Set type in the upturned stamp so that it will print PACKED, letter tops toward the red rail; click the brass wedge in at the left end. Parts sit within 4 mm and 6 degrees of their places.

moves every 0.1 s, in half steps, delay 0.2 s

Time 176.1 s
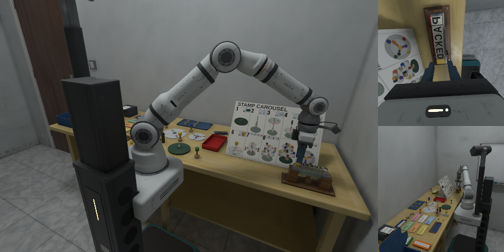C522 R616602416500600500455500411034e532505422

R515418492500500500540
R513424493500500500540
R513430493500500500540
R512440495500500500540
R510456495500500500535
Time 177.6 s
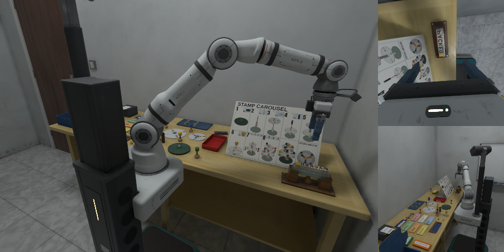C522 R621573414500600500455500411110e530502421

hold
hold
hold
hold
hold
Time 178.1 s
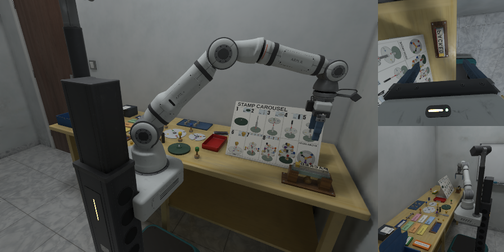C522 R621573414500600500455500411110e530502421

done
